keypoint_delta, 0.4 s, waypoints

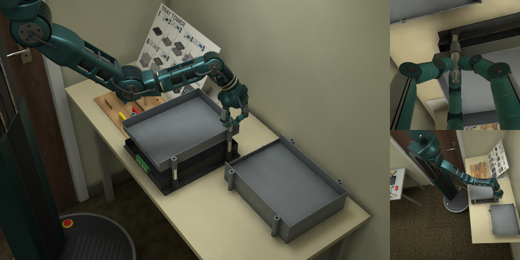R 121 1169 1286, -1 100 0, -99 -1 15, 9, tips 0 -12 152, 12 7 152, -12 7 152. Base. Camera 1363, 0 68 73, 100 0 0

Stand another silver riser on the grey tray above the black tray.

R500504500496500501504500499t500499501i500500500 B500500500
